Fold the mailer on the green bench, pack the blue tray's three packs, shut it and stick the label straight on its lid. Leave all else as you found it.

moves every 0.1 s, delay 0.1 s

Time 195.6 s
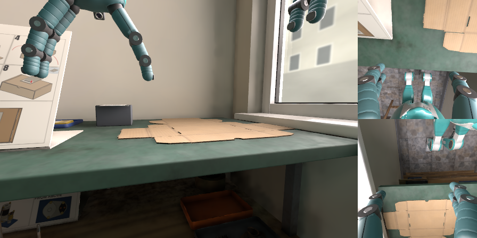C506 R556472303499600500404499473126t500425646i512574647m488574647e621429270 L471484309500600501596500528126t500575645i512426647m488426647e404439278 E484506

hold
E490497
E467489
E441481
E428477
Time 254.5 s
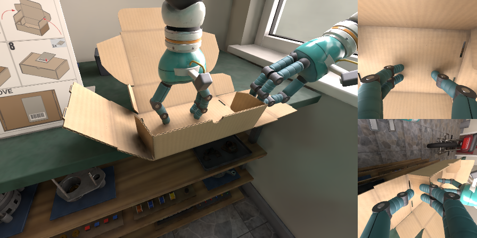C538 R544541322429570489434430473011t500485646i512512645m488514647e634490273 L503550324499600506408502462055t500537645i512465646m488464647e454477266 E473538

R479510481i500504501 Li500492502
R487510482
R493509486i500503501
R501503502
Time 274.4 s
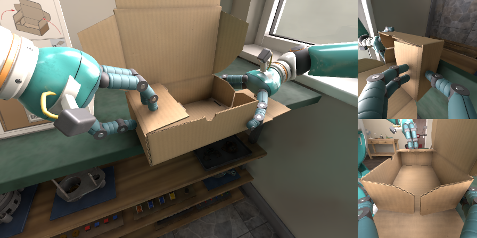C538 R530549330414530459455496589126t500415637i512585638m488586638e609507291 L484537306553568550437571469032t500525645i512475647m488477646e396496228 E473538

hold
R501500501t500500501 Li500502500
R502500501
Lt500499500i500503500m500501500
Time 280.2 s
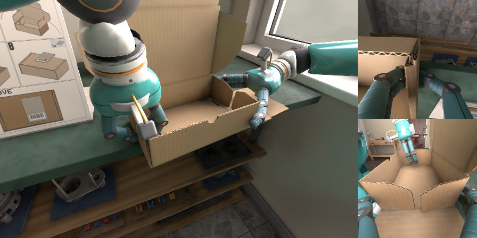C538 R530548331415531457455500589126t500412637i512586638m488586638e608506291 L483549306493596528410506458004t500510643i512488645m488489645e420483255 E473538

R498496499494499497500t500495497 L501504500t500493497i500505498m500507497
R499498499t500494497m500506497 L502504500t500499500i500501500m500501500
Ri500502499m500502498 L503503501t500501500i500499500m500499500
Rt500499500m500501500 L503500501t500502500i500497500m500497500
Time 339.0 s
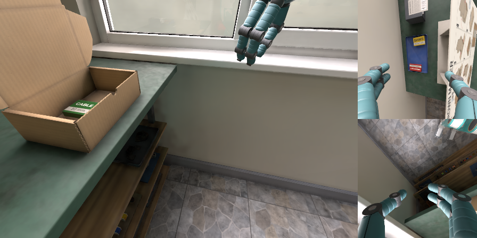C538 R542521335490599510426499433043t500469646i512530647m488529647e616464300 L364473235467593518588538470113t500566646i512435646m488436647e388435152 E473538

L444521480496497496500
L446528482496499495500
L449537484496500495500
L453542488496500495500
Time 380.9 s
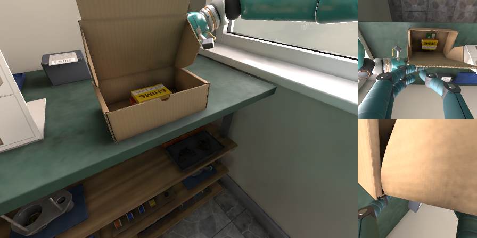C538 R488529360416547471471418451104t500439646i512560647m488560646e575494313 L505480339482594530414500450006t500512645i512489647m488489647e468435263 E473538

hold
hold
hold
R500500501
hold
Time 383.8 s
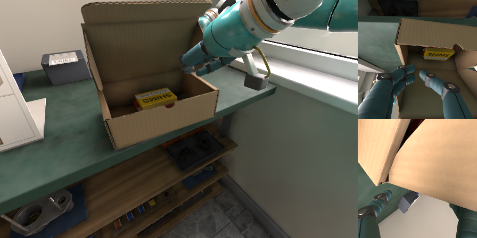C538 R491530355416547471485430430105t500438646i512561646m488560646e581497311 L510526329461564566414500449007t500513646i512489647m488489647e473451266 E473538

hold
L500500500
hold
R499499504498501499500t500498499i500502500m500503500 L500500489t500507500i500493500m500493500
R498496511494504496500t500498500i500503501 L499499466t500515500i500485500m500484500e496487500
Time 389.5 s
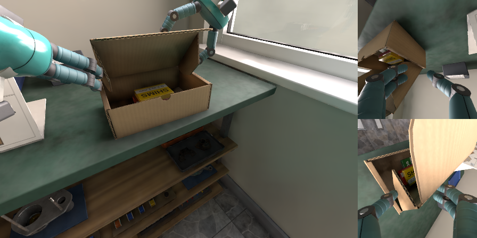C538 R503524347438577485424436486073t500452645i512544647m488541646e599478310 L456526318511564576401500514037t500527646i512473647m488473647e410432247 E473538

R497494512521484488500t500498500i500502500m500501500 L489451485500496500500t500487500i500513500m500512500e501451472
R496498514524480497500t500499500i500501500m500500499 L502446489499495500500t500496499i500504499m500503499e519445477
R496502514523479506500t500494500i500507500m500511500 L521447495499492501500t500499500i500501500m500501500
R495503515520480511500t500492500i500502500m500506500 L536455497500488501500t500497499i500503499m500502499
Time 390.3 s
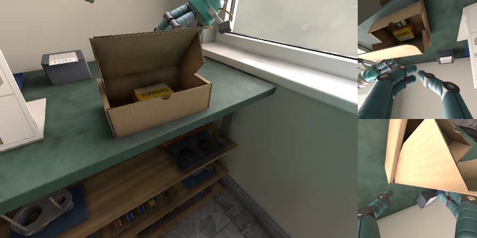C538 R498524357431573498453454425094t500440645i512553647m488552647e596480312 L475492314490564576401500488002t500509644i512490645m488490645e436400240 E473538

R488514501490490519500i500509500m500509500 L560503514500481500500i500498501m500499501
R489514496485493518500i500510499m500507500 L560505515500480500500
R492509495488496512500t500501500i500510499 L559509515500484500500
R497504497495498505500t500501500i500507499 L556514517500490500500e555535512
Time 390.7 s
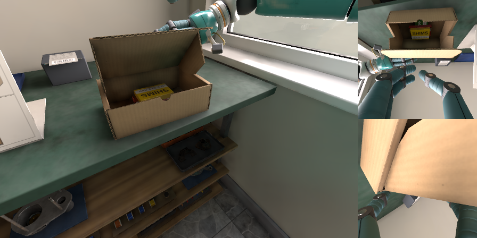C538 R493529357416549478479432430109t500435645i512562647m488561647e587494310 L501494320469564570408500460006t500512645i512489646m488488646e466406249 E473538

R499500499499500501500 L539511513500495500500
R500500500i500499500 L517504506
Ri500497500
hold
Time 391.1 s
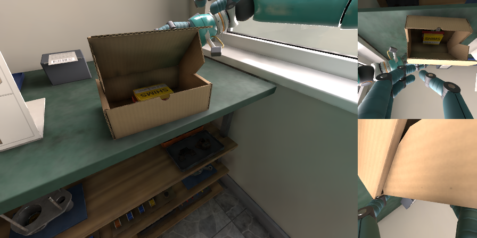C538 R492529357415546477481430431111t500436645i512566646m488562647e585496310 L514497324464564568411499454006t500512645i512488646m488488646e482417253 E473538

Ri500498500
hold
Ri500498501 L500502500498500499500
R500500499498501499500t500507501i500494501m500496500 L499508500490501495500
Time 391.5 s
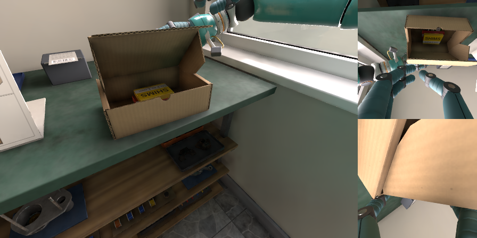C538 R492529357415547477480430431110t500436645i512564646m488562647e585496310 L514497324465564568411500454006t500512645i512488646m488488646e482417253 E473538

R500500498496502499500t500514502i500488502m500490501 L498513501485501492500
R500500497496502499500t500521502i500483502m500484502 L497513504490500494500
R501499497496502499500t500513501i500489501m500489501 L498512504498500499500
R502499498t500491499i500507499m500506499 L500515501505500503500
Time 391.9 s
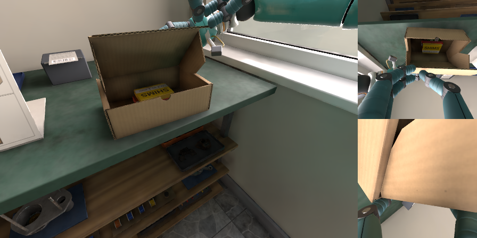C538 R492529356415547477478427435082t500452647i512552648m488551648e586496310 L513502325471576558411500455006t500512645i512488646m488488646e475420256 E473538

R503501498t500484498i500512498 L500519498508500504500e519505497
R502502498501500500500t500483497i500514497 L501522497510500505500e523509497
R502502498502499500500t500489497i500509497 L501521498510500505500e522512498
R502503499502499500500t500493497i500503499 L500523500e515515501
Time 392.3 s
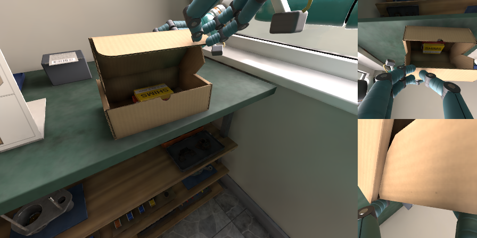C538 R493528355415547477477427435104t500439646i512561646m488559647e587496310 L513510324466567566411500455006t500512645i512488646m488488646e482423256 E473538

R502503499502499500500t500495498i500498501 L499521503
R502503499502499500500i500496501 L498520505i500500501
R501503499502499501500t500499500 L497520506
R501502499502499501500 L496517507
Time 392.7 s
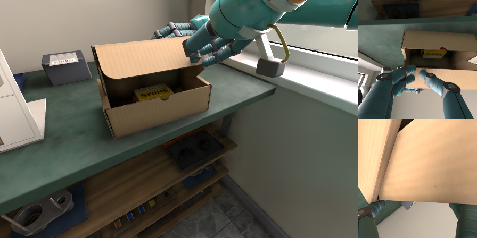C538 R493529355415547477479430432108t500434644i512561646m488559647e588496309 L513519325465564568411500455006t500512645i512490646m488488646e486430257 E473538

R501502499502498501500t500501500 L496515507i500498501
R502502498503498501500t500502501 L496515507
R501502498504498501500t500503501 L497513506e498513505
R501502499502499501500t500503501 L498508504m500498502e496509504
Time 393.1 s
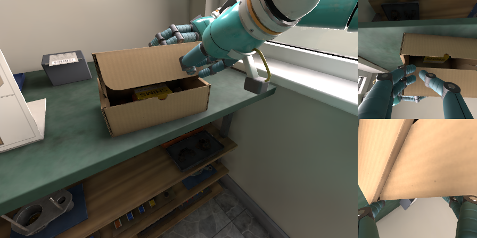C538 R494530354415547477482433428107t500435644i512560646m488559647e588497309 L512526328465564568411500455005t500512645i512489647m488490645e486436259 E473538

Rt500503501 Lm500497502
Rt500503501
Rt500503501 Lm500496503
R500501500500500500500i500498501 L498501502500501500500m500495503
R501502500502501501500t500506501i500495501m500497500 L495505504500503500500
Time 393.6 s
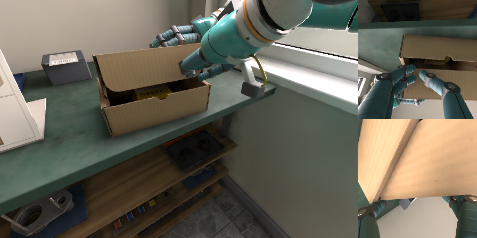C538 R494530354415547477483434427105t500438645i512560646m488559647e588497308 L511527328465564568411500455005t500512645i512488647m488491645e485438260 E473538

R503503500505502502500t500510501i500491501m500493501 L494509505500504500500m500494502
R504505499509499502500t500516501i500486501m500488501 L496510503
R504507498510496502500t500516501i500486501m500488501e506502497 L499508501m500495502e494509504
R504511498508496501500t500510500i500489501m500492500 L500504500e493507504
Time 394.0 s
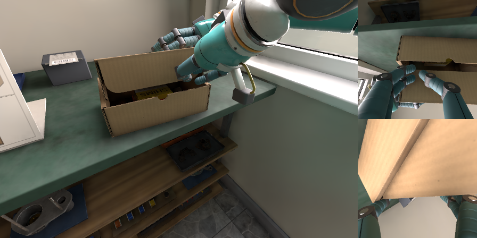C538 R495531354414547481484439422091t500447646i512557647m488554648e591498307 L510530329468564570409500459006t500512645i512488647m488489647e484439261 E473538

R503515498505497500500t500501500i500493501m500500499 L500499499e493503503
R502518497t500498499i500492500m500502499 L502497496i500501500
R502520498t500497499 L503493493499500500500m500499500
R503521498t500495500i500496501m500507500 L502482489495500498500
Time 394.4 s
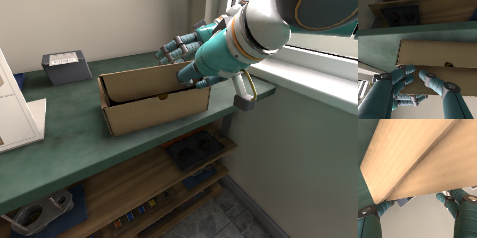C538 R495533354413546481489445417083t500452647i512558647m488548647e590499307 L511531327468564570409500459007t500512645i512488647m488486648e482441262 E473538

R502519498t500499500i500488501m500501500 L495474491490500495500m500500499
Rt500499500i500487501 L479475501484499493500
Ri500489501m500499500 L467485510480500491500m500502499
L462497519484500492500
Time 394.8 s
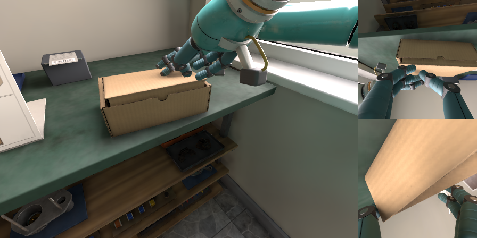C538 R495538353414547480489445417089t500448646i512558646m488551647e589501306 L508523324473575560409499459007t500512645i512489647m488486647e472432262 E473538

Ri500492501 L467509521490500495500m500502500
R501503500 L483519511495500498500e489515505
Rt500499500i500493501 L497523501m500501500
Rm500501500 L502520498
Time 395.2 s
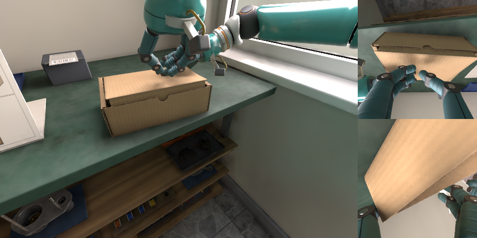C538 R496539353414547480489445417089t500448646i512558646m488551647e590501306 L495526330479587546409500459006t500512645i512489647m488488647e457436265 E473538

L501514499i500499500
L500507499
Rt500494500i500506500m500507500 Li500498500
Rt500492500 Li500497501
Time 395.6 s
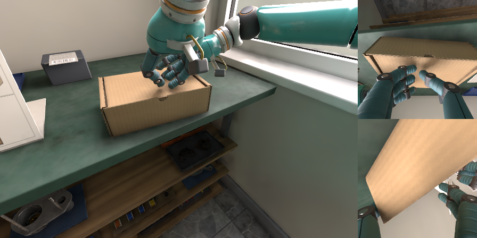C538 R496539353414547481488445417087t500447646i512551647m488551647e590501306 L496532330479586546409500459005t500512645i512490646m488488647e458440266 E473538

Rt500494500
Rt500498500
R500497502t500499500i500503500m500502500 L499496499500499499500t500507500i500491501m500494499
R499487506i500502500 L494479498504495497500t500510500i500486501m500491500
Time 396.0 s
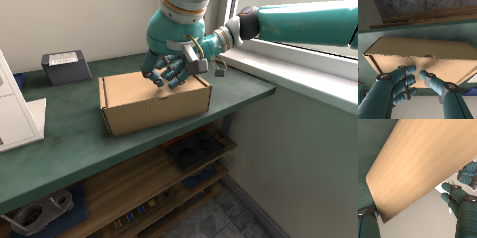C538 R496539353414547481488445417100t500441646i512557647m488558647e590502306 L495532330479586546409500459006t500512645i512489646m488488647e458440266 E473538

R499476509501499499500t500509500i500494500m500496500 L487464498508489495500e487469491
R502466508503497494500t500513500i500489500m500490500 L477467498513483491500i500496500e482468489
R505464505504494488500i500489500 L469479499516479488500e478477490
R504468503506492485500t500507500i500488500m500490500 L463486502517477487500
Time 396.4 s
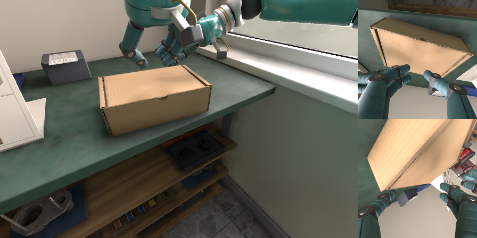C538 R496528357418553480488448415085t500449646i512551647m488553647e589496309 L488519329479581554419516444025t500521645i512478647m488480647e453429263 E473538

R501475500507491484500i500488500m500490500 L460490505517477487500
R500482497507492484500t500503500i500488500m500490500 L459496507517477487500i500501500
R499484495506492484500t500505500i500488500m500489500 L461498509518477487500
R499488493506491483500t500507500i500488500m500489500 L462500512518476487500
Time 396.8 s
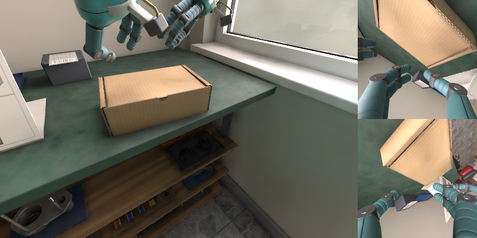C538 R498519356435573477488460409068t500454646i512538647m488541647e586482315 L471515332474571566447546429025t500522645i512479647m488480647e441426260 E473538

R499491493507491483500t500508500i500488500m500488500 L461502516518476487500e482517501
R499494494507491484500t500511500i500488500m500487500 L459503521518477487500e484520502
R498496495507492484500t500512500i500487500m500487500 L459503524518477488500e485524503
R497499496506492483500t500513499i500487499m500486499 L458505527517477488500e487528504
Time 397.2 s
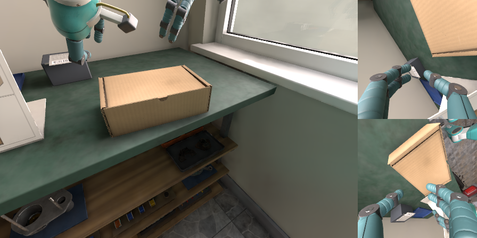C538 R498515353458588478492472404044t500465646i512524647m488527647e580474318 L454516340462559572483572432025t500522645i512479647m488480647e433433260 E473538

R497500497506491483500t500513499i500489499m500486499 L458505530517478488500e490528503
R497501498507491484500t500513500i500494500m500494500 L456506533515481489500e494529503
R497504497507491484500t500512500i500496500m500495500 L456510536513485491500e498532504
R497506497507492483500t500501500i500499500 L456515540510488494500e504537505
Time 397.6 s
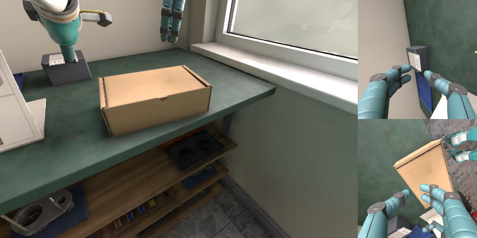C538 R497516352483597483499483401016t500480646i512513646m488515647e570468320 L435518353449550570515586451025t500522645i512479647m488480647e428446261 E473538

R497508498506493485500t500507497i500492498m500490497 L462517537506492496500e508538506
R498504500504496492500t500504500i500499500m500498500 L478510521503496498500e506523503
R500500500t500509497i500495498m500495498 L494502507
Rt500498501i500503501m500502501
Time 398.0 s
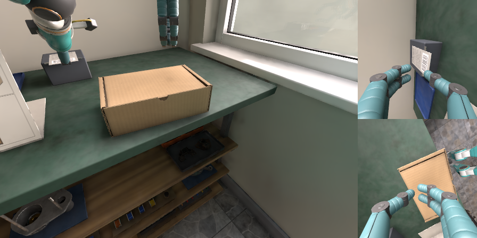C538 R497518352501599490505490401005t500487645i512509646m488509646e561465321 L421523365444547569525588460025t500522645i512479647m488480647e431459263 E473538

R501502499499500500500t500500501m500502501
hold
hold
hold
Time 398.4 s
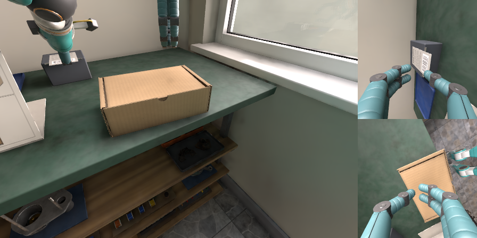C538 R497518352501599489505489401006t500487645i512511646m488511647e561465321 L422523365445547569525588460025t500522645i512479647m488480647e431459263 E473538

hold
R500500499
R499500499
hold
hold
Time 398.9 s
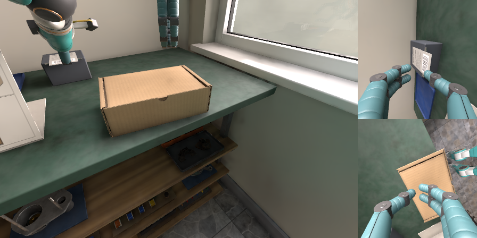C538 R497518351501599489505489401006t500488645i512511647m488511647e561465321 L422523365445547569525588460025t500522645i512479647m488480647e431459263 E473538

L495518506t500499500i500502500m500502500
L489534512t500498499i500502499m500503499
L487532514t500494498i500505498m500505498
L488514515t500496500i500505500m500505500
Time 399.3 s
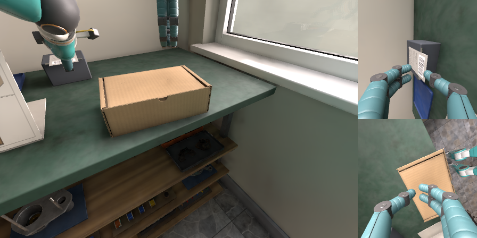C538 R497518351501599489505489401006t500488645i512511647m488511647e560465321 L419530368445547569525588460023t500521645i512481647m488481647e433467264 E473538

L494504509i500503501
Lt500498501i500502501
Lt500498500i500501500m500502500
L499500500t500494498i500505498m500505498
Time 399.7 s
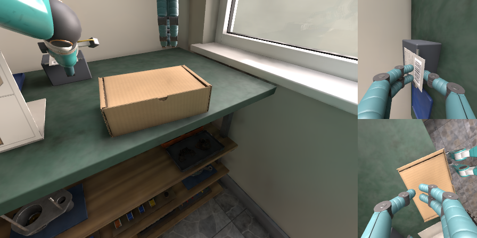C538 R497518351501599489505489401006t500488645i512511647m488511647e560465321 L416533371445547569525588460015t500517645i512484647m488485647e438475264 E473538

Lt500496501i500505500m500505500
L500500500t500497501
Lt500498501i500503501m500503501
Lt500496500i500504500m500504500
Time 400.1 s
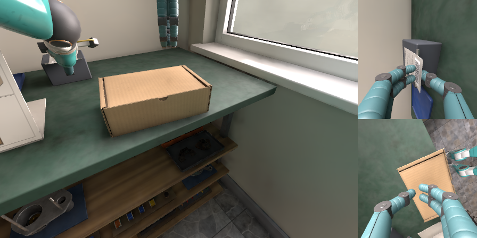C538 R497518351501599489505489401006t500488645i512511647m488511647e561465321 L416533371445547569525588460006t500512645i512489646m488490646e438475264 E473538

Lt500495500i500505500m500505500
Li500505500m500505500
Lt500499500i500501500m500501500
Lt500496498i500503498m500503498
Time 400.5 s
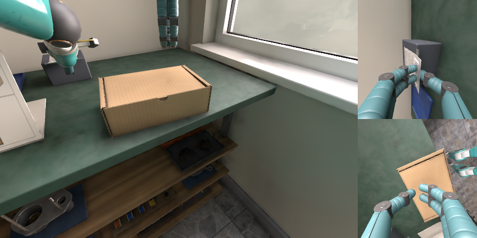C538 R497518351501599489505489401006t500488645i512511647m488511647e561465321 L416533371445547569525588460000t500509646i512492647m488493647e438475264 E473538

Lt500492496i500506497m500506497
Lt500490495i500508496m500508496
hold
Lt500490495m500509496
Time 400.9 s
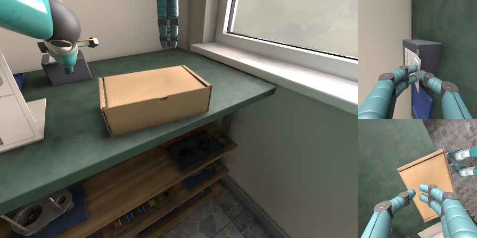C538 R497518351501599489505489401006t500488645i512511647m488511647e561465321 L416533371445547569525588460000t500508645i512492646m488493647e438475264 E473538

Li500508497
Lt500491496
L500499500
L500492500
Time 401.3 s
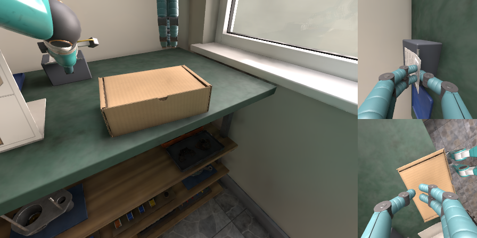C538 R497518351501599489505489401006t500488645i512511647m488511647e560465321 L416533371445547569525588460000t500508645i512493646m488494646e438475264 E473538

L500482501
L498470503e493475502
R501499500 L498463503
R503499501 L504459495500501500500
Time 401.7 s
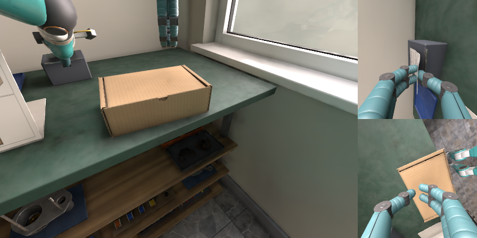C538 R497518351501599489505489401006t500488645i512511647m488511647e561465321 L416527372445547569525588460000t500507645i512493646m488494646e436469264 E473538

R505500502 L516462485
R507499503 L532475475500502500500e486460494
R507499503 L546491469500504500500e496470496
R507499503 L553500468e504480499
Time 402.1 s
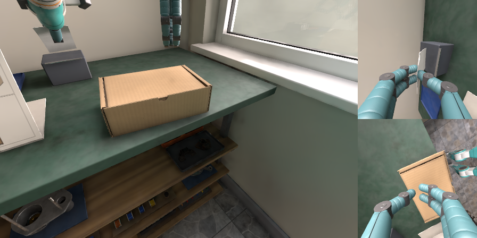C538 R499518352501599489505489401006t500488645i512511647m488511647e562465321 L423511367446547570524588460000t500507645i512493646m488494646e429452263 E473538

R507498504 L554499471500502500500e512486502
R507501503 L556503471499503500500e517491504
R506498504 L556499473500503500500e521491504
R506499503 L557501474500503500500e525496506
